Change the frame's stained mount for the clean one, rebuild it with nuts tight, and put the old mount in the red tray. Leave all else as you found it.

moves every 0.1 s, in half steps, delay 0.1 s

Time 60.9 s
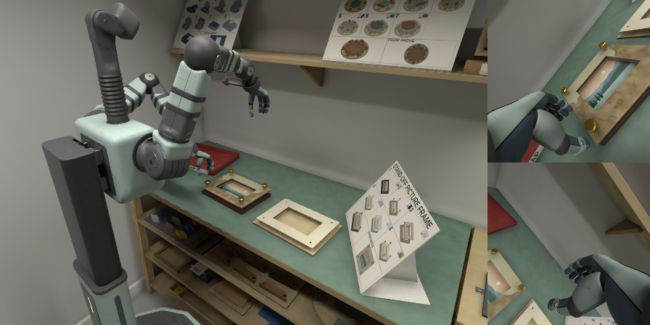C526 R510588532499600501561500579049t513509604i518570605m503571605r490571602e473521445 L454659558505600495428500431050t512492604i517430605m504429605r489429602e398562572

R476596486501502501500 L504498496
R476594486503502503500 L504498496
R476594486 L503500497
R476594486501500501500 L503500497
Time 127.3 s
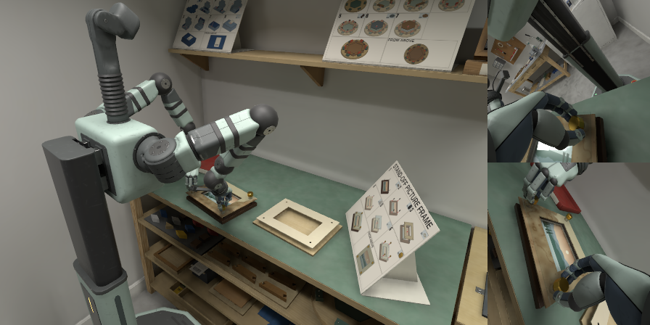C526 R476671503500600500532500595020t512523604i520556605m505555605r492534554e511567462 L439670543500600500510500600021t513479604i520445605m505445605r491466555e413560560

Rt502516495i499493498m500493497 Lt501483495i498509497m500509496r500500497
Rm500492497r500500498 Lm500508497
Rt502517495i499492498r500500498 Li499509498m500508497r500500498
Rr500500498 Lr500500498
Rr500500498 L500498500r500500498
Ri499493498r500500498
L499500501t502484495r500499498
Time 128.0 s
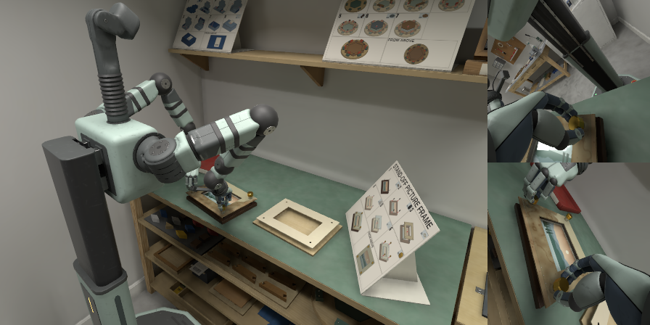C526 R476671503500600500532500595019t512523604i520555605m506554604r492534549e511567462 L439670544500600500510500600019t513478604i521446605m506446605r491466550e413560560

hold
R497500500500484500500m499493498r500501499 L499498501501484499500
R497500500499460499500 L499498501501462499500m499509497r500499498
R499498501500446500500 L499500501500448500500
R499498501500438500500 L499500501500440500500
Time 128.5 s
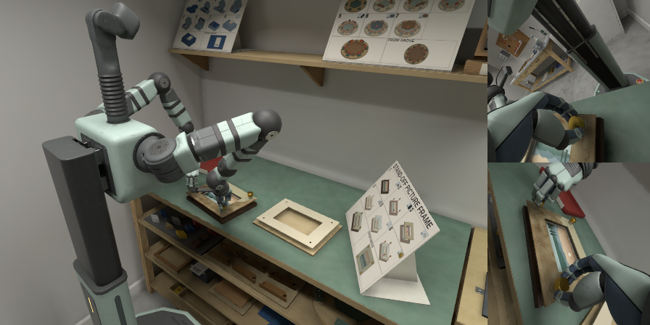C526 R476671503500600500513500599019t513523604i520555605m505554605r492535548e514569451 L439670544500600500492500600019t513477604i521446605m505446605r491465548e408560564

R497498503500422500500r500501499 L499500501501424499500
R496498501500406500500e498488486 L497500500501408499500
R496498501500400500500 L496498501500400497500t501486496m500507497r500499500
R496498501500398500500 L496498501500400497500i498508497
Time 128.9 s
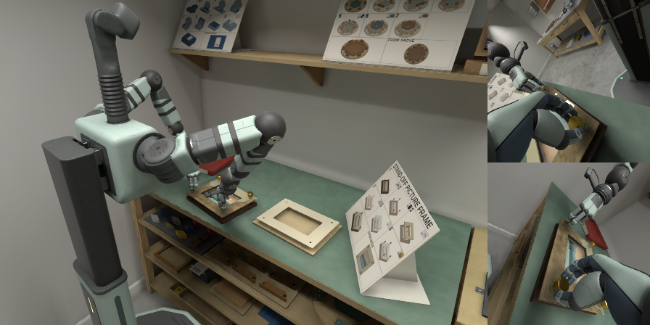C526 R476671504500600500454500589019t513523604i520555605m504554605r492535547e514567448 L439670544500600501436499577019t513477604i521446605m505446605r491464547e396559571

R496498501500398500500 L497500503501400499500
R494498500499400499500t500518494r499501500 L497500503501402499500t501487496
R494498500499408499500 L497498500501412499500t501486496
R494500500499416499500 L497498500501420499500t501485496i498509498m500508497e527506488
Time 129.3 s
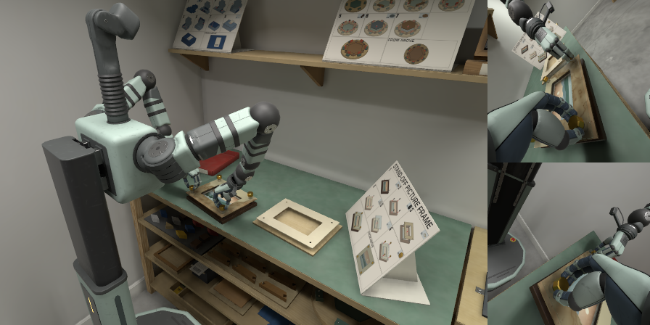C526 R476671504500600500406500534019t513523604i520556605m504554605r491536547e509562464 L439670544500600500401500515019t513477604i520446605m505445605r491464547e395559572

R496498501500428500500t499517495 L497498500501428499500t501484496m500509497e532510487
R496498498500442500500 L497498500501442499500i498509497e540508482
R496498498499452499500 L497498500501452499500t502485496i499510497e558500465
R497498500499454499500 L497498500500454500500t502487496i499509497m499508496
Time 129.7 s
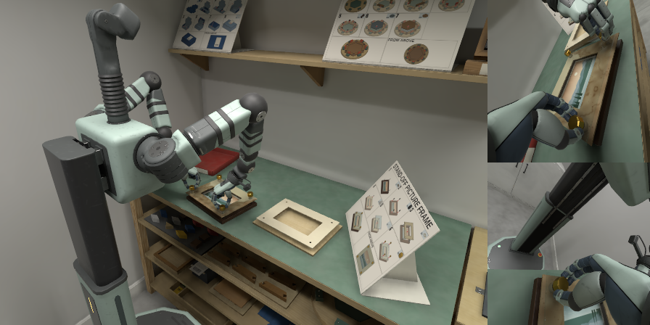C526 R476671504500600500402500480019t513523604i520556605m504554605r491536547e501561477 L439670544500600500407500463019t512477604i520446605m505445605r491464547e404560568

R497500500500454500500 L497498500500452500500t502488497i499508498m499507497e585498427
R497500500500450500500 L497498497501450499500t501489497i498507498e578516434
R497498500499448499500 L496498498500448497500m500506498e563530444
R496498501499448499500 L497498500500446497500e548534458
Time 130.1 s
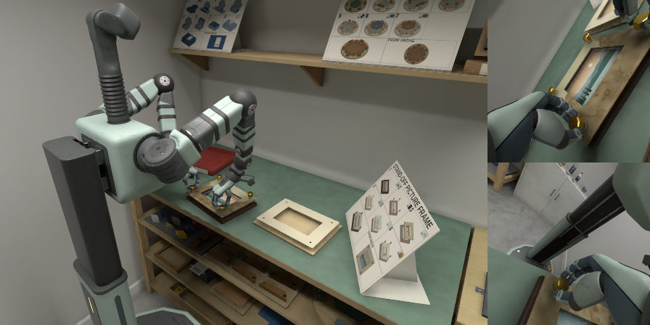C526 R476671504499600500413499450018t513524604i520556605m504554605r491536547e491559488 L439670544500600500423500437019t512477604i520446606m504445605r491464547e420563554

R496498501501456499500 L497498500501452499500t502489497
R497498500501476499500 L497498500503472500500e518512484
Rt498516495i499491498
R497500500
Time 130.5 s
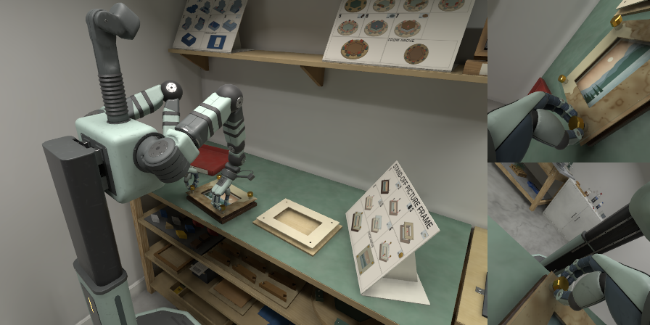C526 R476670504500600500429500430018t513524604i520556605m504554605r491536547e485559493 L439670544500600501442500419019t512477604i520446606m505445605r491464547e425566549

R497500500500500500500
hold
hold
Rt499515495m501493497
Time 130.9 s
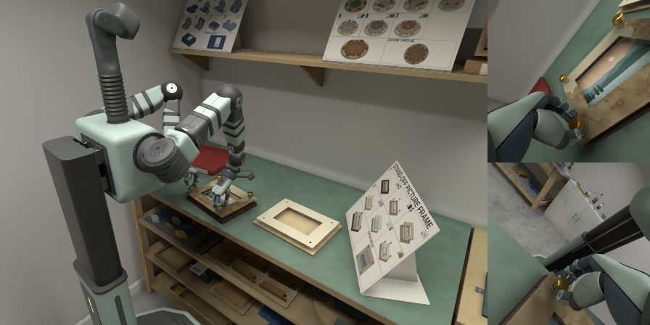C526 R476671504500600500429500430018t512524604i520556605m504554605r491536547e485559493 L439670544500600501442501418019t512478604i520446606m505445605r491464547e425566549

hold
L494498500
hold
hold
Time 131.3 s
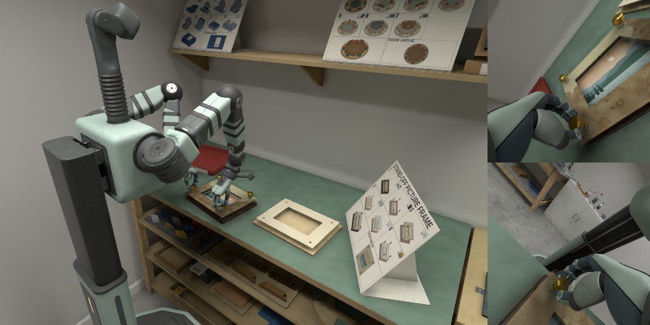C526 R476671504500600500429500430018t512524604i521556605m505555605r491536547e485559493 L439670544500600501442501418019t512478604i520446606m505445605r491464547e425566549

Rt499513496i498493498 Lt502489498i499507498
Rt500505499i499497499m500497499 Lt501496499i500503499m500502499
R496498498t500499500i500501500m500501500 Lt500501500i500499500m500499500
L496498498
Ri500501500m500501500 L496498498t500501500i499499500m500499500
Rt500500499i500501500m500501500 Lm500499500
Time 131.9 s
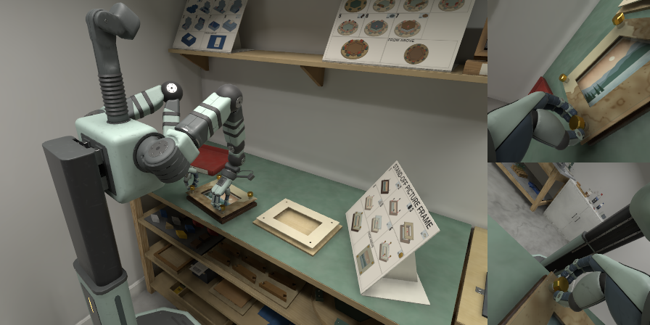C526 R476671504500600500429500430022t512522604i521558605m505556605r491536547e485559493 L439670544500600501442501418023t513479604i520443606m505444605r491464547e425566549

Rt500498500i500502500m500503500 Lt500502500i500498500m500498500
Rt500494500i500506500m500506500r500499502 Lt500506500i500493500m500494500r500501502
Rt500493500m500506500r500498505 Lt500506500i500491499m500493500r500502505
Rr501498506 Lt500504500i500495499r500502506
Ri499501500r501499505 Lr500501505
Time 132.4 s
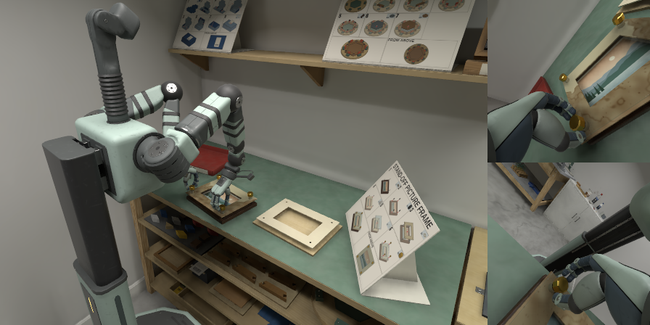C526 R475671504500600500429500430034t512516604i521563605m506562605r491535550e485559493 L438670544500600501442501418035t513484604i520436605m505438606r491465550e425566549

Rt501499500r500499503 Lm501499500r500501504
Rr500500502
R499498499
Rr500500501 L497498497499502499500
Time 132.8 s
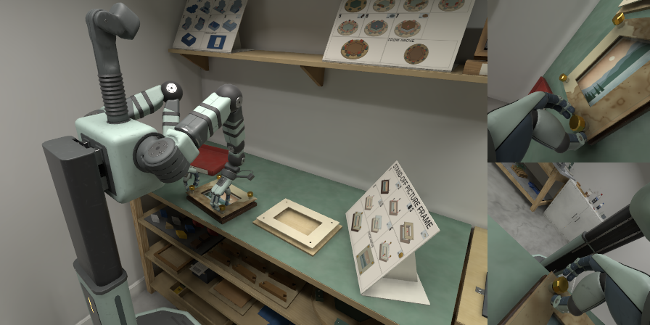C526 R476671504500600500429500430036t513515604i520564605m506563605r492534555e485559493 L439670544500600501442501418037t513485604i520436605m506436606r491467555e425566549

R499498499500518500500 L497498497500518500500
R499498499500540500500 L497500500499538501500e463488542
R499500499500550500500 L497500500499548501500e447476555
R499500499500552500500 L497500500500550500500e435472560
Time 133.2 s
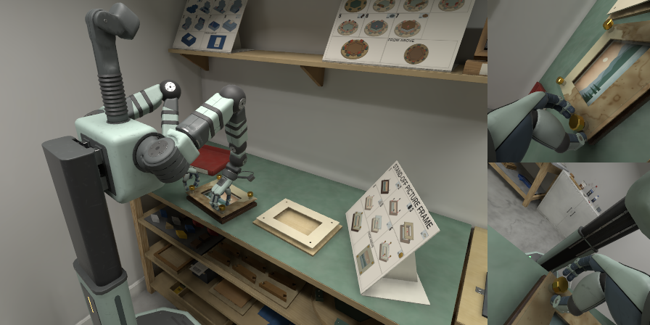C526 R476670504500600500417500445036t513515604i520564605m506563605r492534555e492559487 L438670544500600500428500430037t513485604i520436605m506436606r491467555e419563555

R499498499500550500500 L496500498500550500500e424478565
R499498499500548500500 L496498498500548500500e417486566
R499498499500548500500 L499496499500546500500e420494558
R499498499500548500500 L499498499499548501500e433498543
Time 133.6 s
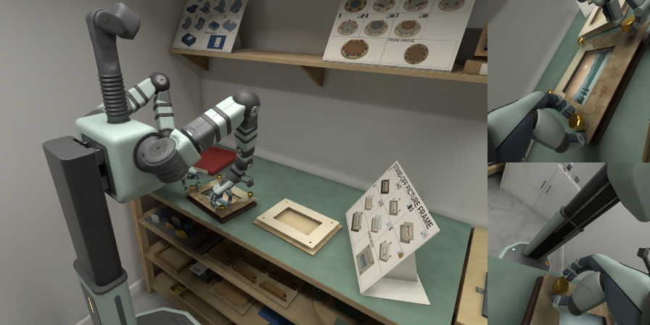C526 R476671504500600500402500479036t513515604i520564605m506563605r491534555e501561476 L438670544500600501408500460037t513485604i520436605m506436606r491467555e404560567

R499498499500556500500 L500500497499558501500e449494528
R500498497503572500500 L500498497499572501500e454496524
R502500496503584500500 L500498497499584499500
R500498497500594500500e536520412 L500498497499592499500
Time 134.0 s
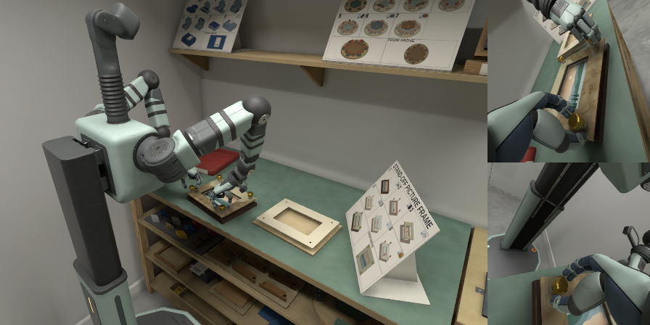C526 R476670504500600500404500527036t513515604i520564605m506563605r491534555e510563461 L439670544499600501400499505037t513485604i520436605m506436606r491467555e394559573

R499498499500600500500 L499500499499598501500
R500498497500602500500 L497498500499600501500
R500500497500602500500 L499498499499600501500
R499500499500602500500 L499500499499600501500
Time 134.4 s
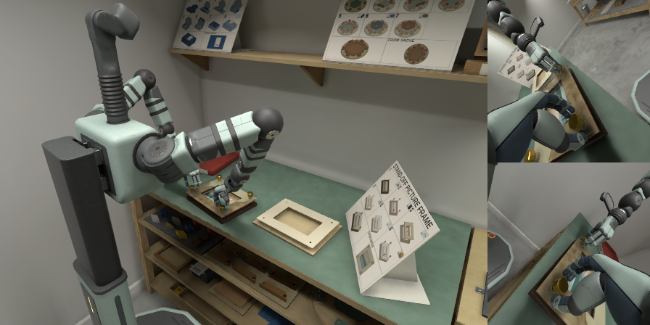C526 R476670504500600499447501585036t513515604i520564605m505563605r491534555e514567447 L439669544500600500429500570037t513485604i520436605m506436606r491467555e397558571

R500500500501596499500 L499500499499594501500
R500498500501576499500 L497498497499576501500
R499498499501558499500 L497498497500558500500
R497500500500552500500 L496500498500550500500
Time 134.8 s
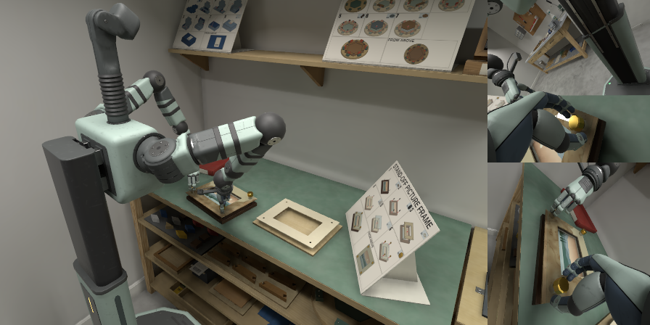C526 R476670503500600500513500599036t513515604i520564605m505563605r491534555e514569452 L439669544501600500489500599037t513485604i520436605m506436606r491467555e408559564

R496500498500546500500 L496500498500542503500
R497498500501526499500 L497500500501524501500
R499498501 L497500500500506500500
hold
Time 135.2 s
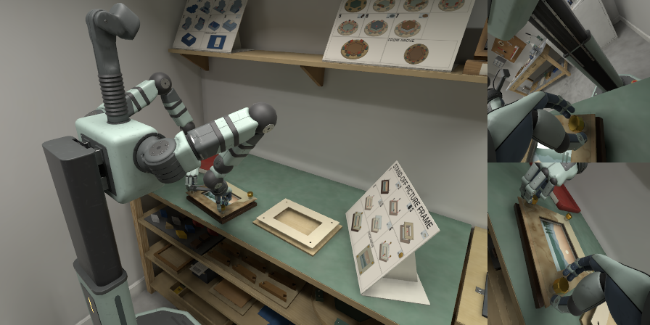C526 R476670504500600500534500594036t513515604i520564605m505563605r491534555e510566464 L439670544500600501510500600037t513485604i520436605m506436606r491467555e413560560

L499498496
hold
hold
hold
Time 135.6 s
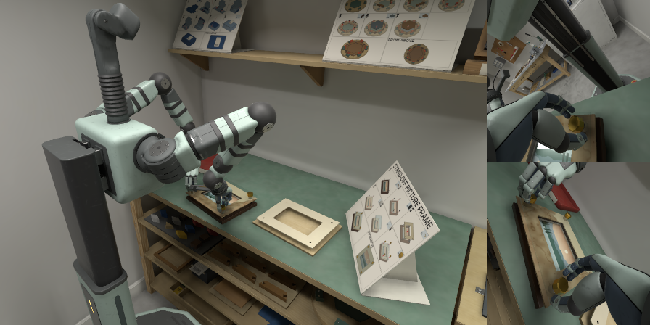C526 R476670503500600500534500594036t513515604i520564605m505563605r491534555e510566464 L439670544500600500509500600037t513485604i520436605m506436606r491467555e413560561

hold
R497500500t500502500i500498500m500498500 Lt500498500i500502500m500503499
Rt500506500i500495500m500495500 Lt500495500i500505500m500506499
Li500508500m500505500
Ri500495500m500495500 Lt500496500i500504500m500504500
Rt500503500i500495500m500495500 Lt500496500i500504500m500504500
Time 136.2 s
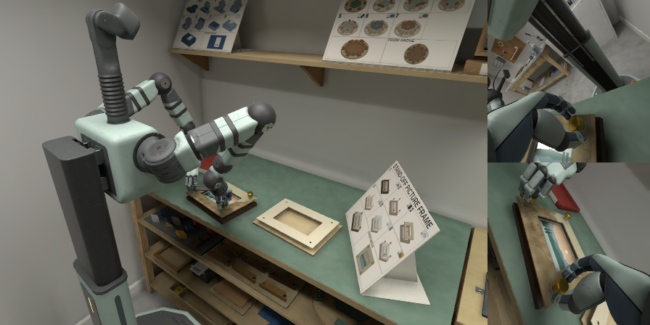C526 R476671504500600500534500594027t513519604i520559605m505559605r491534555e509566465 L439670544500600500509500600027t513481604i520442605m506441605r491467555e413560561

Rt500503500 Li500503500m500504500
Rt500501500i500497500 Lt500496500
Rt500504499i500498499m500498499 Li499500500m500501500
Rt501511497i499495498m500495498r500500498 Lt501490497i499503499m499504498r500499498
Rt501517495i499492498m499493497 Lt501484495i499507498m499508497r500500497
R497498500r500500497 Lt501483495i499508498
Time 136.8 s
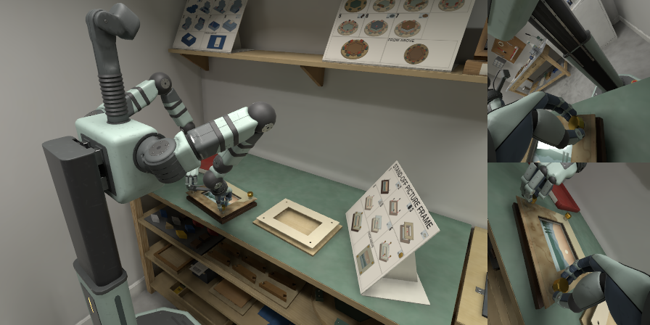C526 R476671504500600500534500594020t513522604i520555605m506554605r492534554e510566465 L439670544500600500509500600020t513477604i520445605m505444605r491466554e413560561

Rt501517495i499492498m500492497 Li499509498m500509497r500500498
R497498500i499491497r500500498 Lt501483495m500509497r500500498
Rr500500498 L499500499r500500498
R496498498t502517495r500500498 Lr500500498
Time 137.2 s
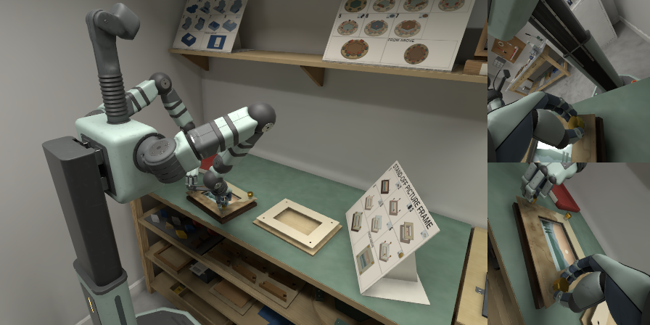C526 R476671504500600500534500594019t513522604i520554605m506554604r492534551e509566465 L439670544500600500509500600019t513477604i520446605m505445605r491466551e413560561

Re501502499
R496498498500494500500r500501498 L500498500500494500500r500499498
R496498498499474501500 L499500499501476499500
R496498498500456500500 L499500499501458499500
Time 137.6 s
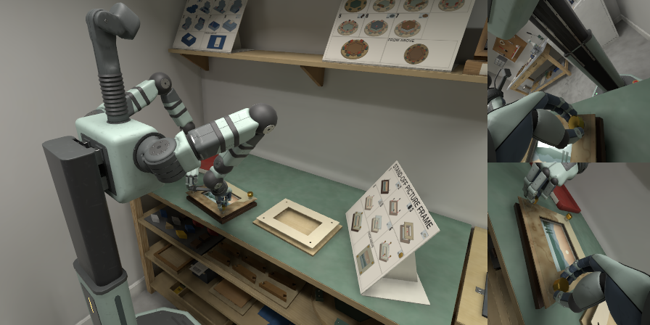C526 R476671504500600499526501597019t512522604i520554605m506554605r491535549e512568459 L439670544500600500501500600019t513477604i520446605m505445605r491466549e411560562

R497498500501450499500r500501498 L499498499501450499500r500499498
R497498500500442500500e511506444 L497500500499440499500
R496498501500422500500 L497500500499422499500
R496496501500406500500 L499500501501406499500
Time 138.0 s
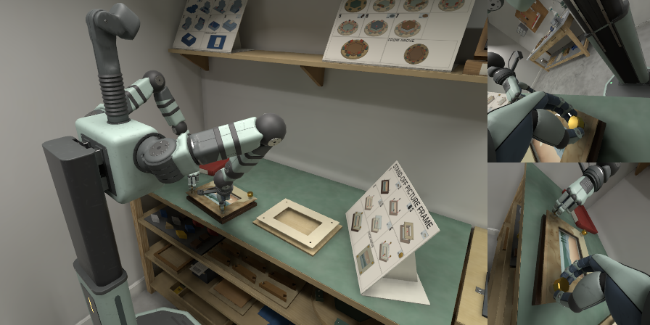C526 R476671504500600499480501598019t512522604i520554605m506554605r491536547e515569446 L439670544500600500456500590019t513477604i520446605m505445605r491465547e401559569

R496496501500400500500 L499500501501402499500t501484495i498507498m500508497r500499500
R496498501500398500500 L499500501501400499500
R496498501500400500500 L497500503501400499500
R496498501500404500500 L497500503501404499500
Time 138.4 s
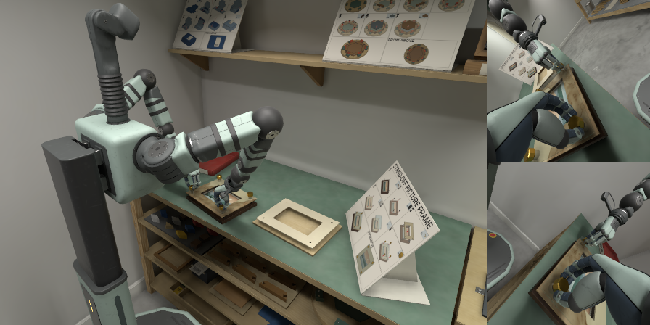C526 R476671504500600500419500558019t513522604i520554605m506553605r491536547e512565455 L439669544500600500407500536019t513477604i520445605m505445605r491464547e393559573

R496498501500412500500 L497500503501414499500
R496498501500420500500 L497500503501420499500e532506487
R496498501499432499500 L496500501501432499500e534510487
R496498501499446499500 L496500501501446499500e543508479
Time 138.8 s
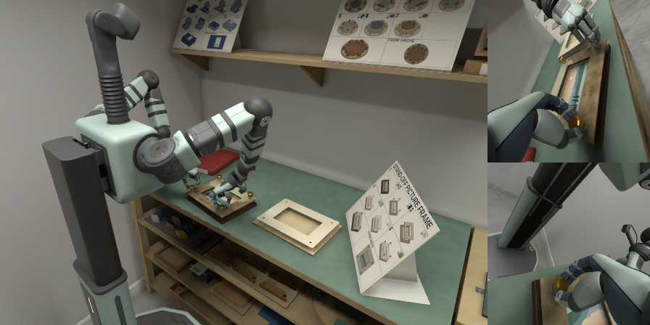C526 R476671504500600501400500502019t514522604i520554605m506553605r491536547e505562470 L439670544500600500403500478019t513476604i520445605m505445605r491464547e399560571

R497498500499454499500 L496500501500452500500e562500459
R497498500500456500500 L497500500500454500500
R497498500500454500500 L497500500500452500500t500484495i499509497e586502426
R497498500499450499500 L497498500501450499500e573520438
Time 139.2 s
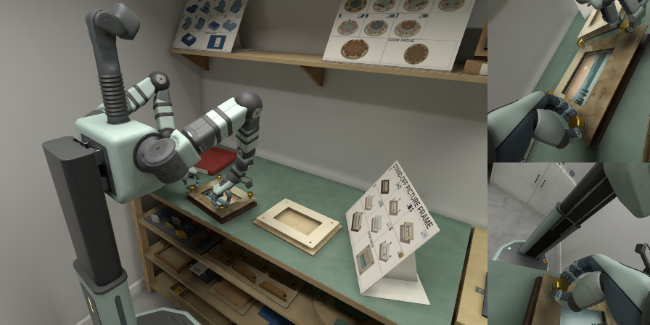C526 R475671504499600500405499468019t514523604i520555605m506553605r491536547e498560481 L439670544500600500416499446019t513476604i520445605m505445605r491464547e415559558

R497498503499448499500 L497498500501446499500e559532451
R497498503499448499500 L496498501501446499500e545532461
R499498501501460499500 L496498501501456499500
R499498501501482499500 L496498501501478499500
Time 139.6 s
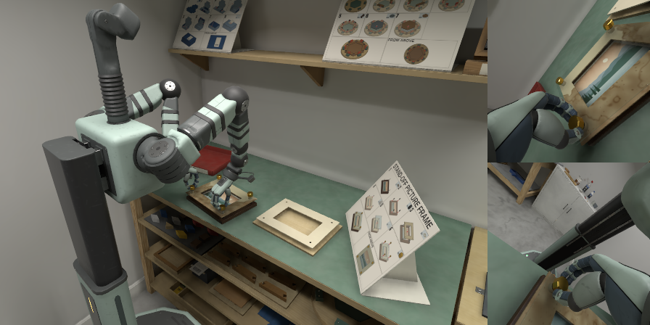C526 R475671504499600500423500436019t515523604i520555605m506554605r491536547e488559491 L439670544500600500440500420019t512476604i521446605m505445605r491464547e425565549

Rt498516495r500501500
hold
hold
Rt500508498i499495499m500496499 Lt501492498i499504499m500505498
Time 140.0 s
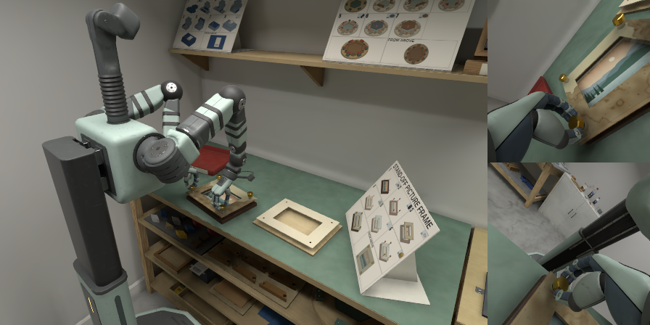C526 R475671504500600500424500435019t514524604i520555605m506554605r491536547e487559491 L439670544500600500442500418019t512476604i521446605m505445605r491464547e426565548

Rt501500500i500499500m500499500r500499500 Lt500499500i500500501m500501500
R497498500t501499500i500501500m500500499 L497498500t500501500i500499500m500499500
Rm500500499
Rt500499500i500501500m500500499 Lt500500499i500499500m500499500
Rt500499500m500501500 Lt500501500i500499500m500499500
Rt500495500i500505500m500505500 Lt500504500i500495500m500495500
Rt499494500i499507499m500509500r500499504 Lt500507500i499493500m500494500r500501504
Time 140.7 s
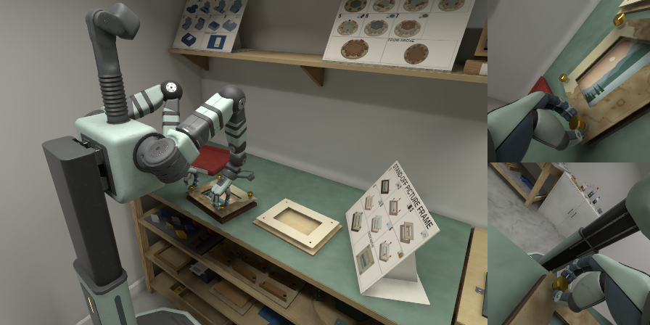C526 R475670504500600500424500435028t514519604i521560606m506559605r491535547e487559491 L439670544500600500442500418028t512481604i521441605m505440606r491464547e425565548

Ri499505499m500507500r500498505 Lt500506500m500495500
Rt499497500i499502500m499503500r500498505 Lt500503500r500501504
Rr500500505 Lr500501504
Rt499499500 Lr500501504
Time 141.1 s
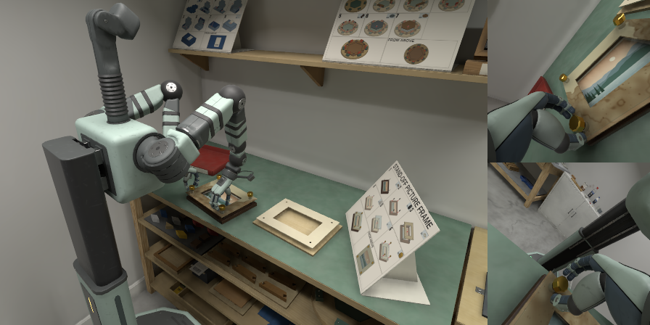C526 R475670504500600500424500435036t514515604i520564605m505564605r492533553e487559491 L439670544500600500442500418036t512485604i520437606m505437606r491465552e425565548

Rr500500502
Lr500501502
R499498499500510500500 L499498499500512500500
R499498499500530500500 L499498499500532500500
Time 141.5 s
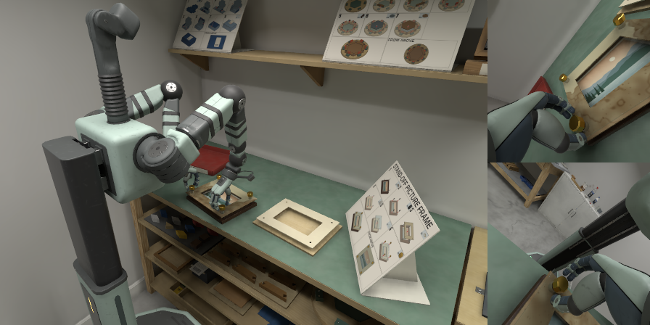C526 R475670504500600500422500438036t513515604i520564605m505564605r492534555e488559490 L439669544500600500440500420036t512485604i520436606m505437606r491466555e425565549

R499498499500546500500 L496500498499546501500e454484551
R499500499500550500500 L494500500500550503500e443474553
R499500499500550500500 L497498500500550500500e430476559
R499498499500548500500e545512448 L497500497500548500500e419484569
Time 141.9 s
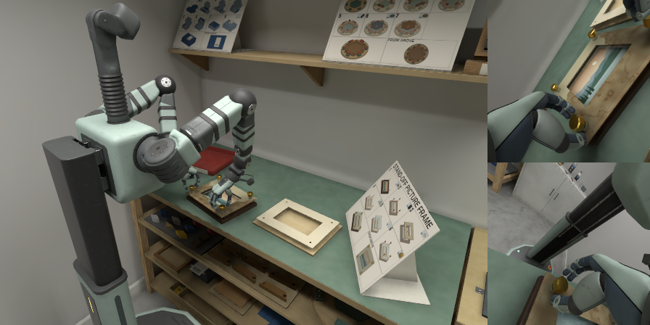C526 R476671504500600500404500473036t513515604i520564605m505564605r492534555e498560481 L439670544500600500414500450036t512485604i520436606m505437606r491467555e414560560

R499498499500546500500 L496498498500548500500e420492561
R499498499500544500500 L499498499499548501500e430496548
R499498499500550500500 L499498499499554501500e446496533
R499498499501566499500 L499500499497568500500e454498526
